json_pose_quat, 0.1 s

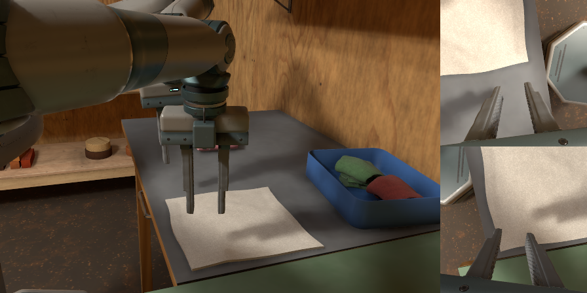R 533 -231 890, 2 6 -100, 100 0 2, 40. L 465 -23 891, 5 2 -100, -96 -27 -6, 37. Base. Camera 544 -786 1203, 2 94 -35, 100 -1 3
{"right": {"position": [0.533, -0.231, 0.890], "rotation": [0.014, -0.706, -0.707, -0.030], "gripper": 0.040}, "left": {"position": [0.465, -0.023, 0.891], "rotation": [0.023, -0.796, 0.605, -0.016], "gripper": 0.037}, "base": [0.000, 0.000, 0.000]}

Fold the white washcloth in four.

{"right": {"position": [0.529, -0.260, 0.888], "rotation": [0.004, -0.635, -0.772, -0.029], "gripper": 0.037}, "left": {"position": [0.461, -0.055, 0.889], "rotation": [0.024, -0.806, 0.591, -0.015]}}
